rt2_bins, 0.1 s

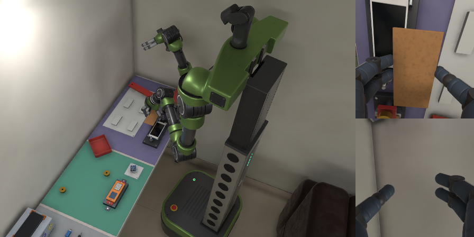R 603 -184 1227, 73 15 -67, -5 99 16, 58, tips 0 -38 146, 12 37 147, -12 37 147. L 437 4 891, 0 0 -100, 98 22 0, 54, tips 0 35 145, 12 -36 147, -12 -36 147. Base. Camera -318 1097 2445, 31 -57 -76, -84 -54 7

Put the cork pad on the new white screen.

0 128 128 128 128 128 128 138 128 128 128 128 128 128 128 128 128 120 132 121 128 128 127 176 128 128 128 128 128 128 128 128 128 128 128 128
